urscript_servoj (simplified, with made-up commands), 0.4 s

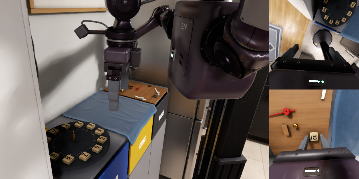R joints 61 100 -98 90 -53 5 -68, 263 -599 34, 0 0 -100, 51 86 0, 40. L joints 148 46 -116 136 -74 39 160, 329 158 342, 0 0 -100, -28 -96 0, 110. Torso joints 872. Base. Camera 365 605 553, -14 -90 -40, -99 14 5
right: servoj([1.0652, 1.7481, -1.7079, 1.5778, -0.9322, 0.0819, -1.1887])
right: rq_move(162)
left: servoj([2.5819, 0.7985, -2.0300, 2.3706, -1.2944, 0.6827, 2.7910])
left: rq_move(0)
set_torso([0.872])
set_base([0.000, 0.000, 0.0000])

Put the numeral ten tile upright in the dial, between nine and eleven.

right: servoj([1.0580, 1.7360, -1.7163, 1.5686, -0.9180, 0.0835, -1.1852])
right: rq_move(216)
set_base([0.000, 0.000, 0.0002])
